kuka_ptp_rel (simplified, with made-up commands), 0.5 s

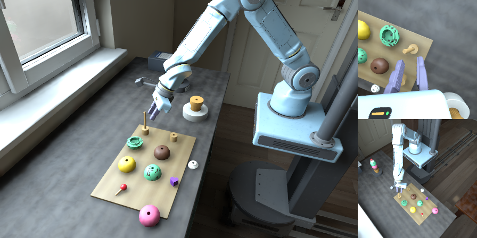R joints -22 41 14 102 -44 13 -148, 582 318 858, 41 26 -88, 54 -84 0, 28. Torso joints 460. Camera 302 1021 1398, 19 -78 -60, -96 -28 6

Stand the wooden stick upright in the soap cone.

PTP_REL {A1 -2.90, A2 5.22, A3 -2.53, A4 -4.31, A5 -0.72, A6 -1.46, A7 2.18}
GRIP(16.7)
